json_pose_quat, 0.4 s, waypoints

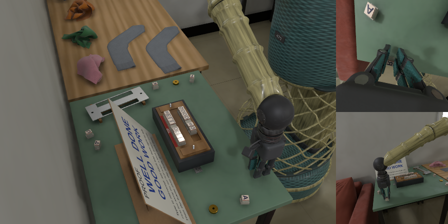R 543 439 45, -2 0 -100, -6 -100 0, 19. Camera 973 863 822, -24 -67 -70, -94 35 -2
{"arm": {"position": [0.543, 0.439, 0.045], "rotation": [0.000, -1.000, 0.028, 0.008], "gripper": 0.019}}

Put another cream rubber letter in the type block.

{"arm": {"position": [0.583, 0.392, 0.088], "rotation": [0.000, -0.977, -0.215, 0.006], "gripper": 0.000}}
